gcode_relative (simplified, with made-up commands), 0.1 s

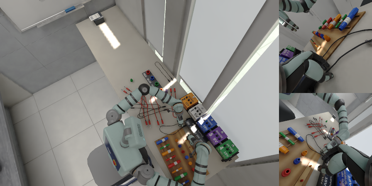R 518 -203 152, 0 0 -100, 17 99 0, 18, tips 13 24 104, 18 55 105, 4 55 105. L 566 -31 15, 0 0 -100, 19 98 0, 18, tips 13 -24 105, 18 -55 106, 3 -55 105. Base. Camera 182 -283 1509, 15 40 -90, 86 -50 -8

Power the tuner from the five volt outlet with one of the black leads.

T1 G91 G1 X-0.3 Y0.0 Z0.2 A0.0 B0.0 C0.0 S18.4
T2 G91 G1 X0.0 Y0.0 Z0.0 A0.0 B0.0 C0.0 S8.5
T2 M100 (thumb) 0.0 -2.0 0.0
T2 M100 (index) 0.0 3.0 0.0
T2 M100 (middle) 0.0 2.0 0.0
